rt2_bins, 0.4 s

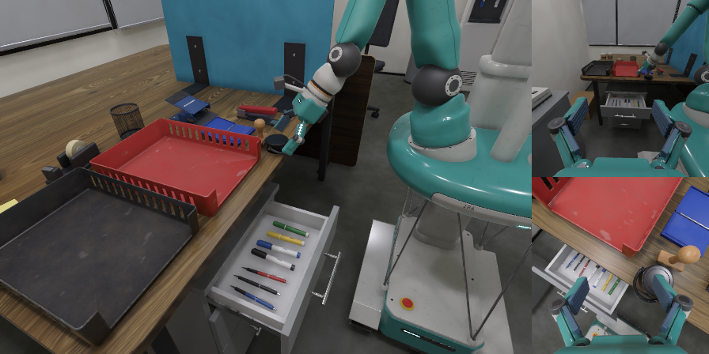R 285 -515 818, 28 -51 -82, -83 -56 6, 96. L 428 77 979, 6 -100 -7, -100 -6 -3, 96. Camera 863 -265 1184, -71 -37 -61, -43 90 -4

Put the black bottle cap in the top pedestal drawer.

0 87 103 133 130 116 101 0 128 128 128 128 128 128 0
